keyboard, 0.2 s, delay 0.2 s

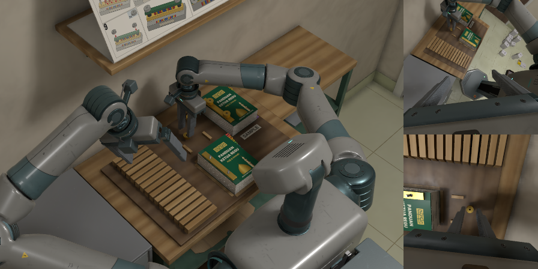R 14 1457 1338, 0 100 0, -66 0 75, 34. L -61 1094 913, 37 89 26, 93 -33 -18, 128. Base. Camera 1512, 3 74 67, 100 -5 0

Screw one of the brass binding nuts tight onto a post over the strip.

R> d1 f14 q1
